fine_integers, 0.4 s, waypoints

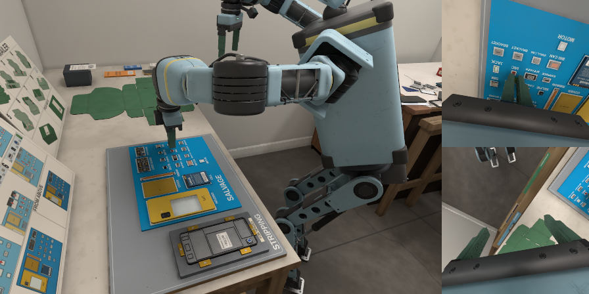R 425 77 271, 0 0 -100, 0 100 0, 110. L 464 402 50, 0 0 -100, -71 70 0, 6. Base. Camera 50 990 518, 32 -77 -56, -91 -42 5
42514,7693,27103,5,31410,-13,11000,46352,40210,4997,12089,-28971,60,628,0,0,0

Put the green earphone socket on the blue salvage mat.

42495,7704,27126,4,31408,0,11000,49023,36879,3790,12089,-28971,60,625,5,-14,0
